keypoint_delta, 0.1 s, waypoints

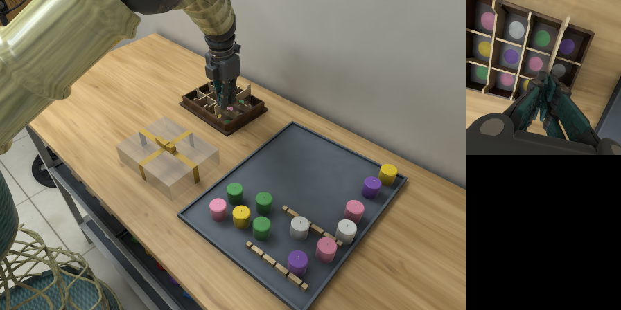R -36 608 861, 4 100 5, 69 1 -72, 2. Base. Camera 675, -2 69 72, 100 3 0

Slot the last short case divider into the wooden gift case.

R497501499506501495499500501 B501500500
